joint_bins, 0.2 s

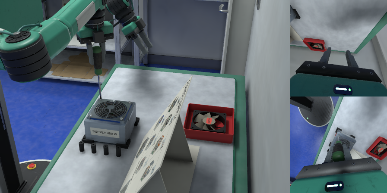R joints 96 33 -85 120 -81 94 -40, 450 -80 262, 0 1 -100, 79 61 1, 29. L joints 93 51 -98 128 54 -75 79, 563 184 201, 57 -5 -82, 8 100 0, 50. Torso joints 678. Base. Camera 859 -1146 795, -19 84 -52, 98 22 0

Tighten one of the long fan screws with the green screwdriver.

130 129 125 129 128 125 212 0 128 128 128 128 128 128 128 117 129 128 128 128
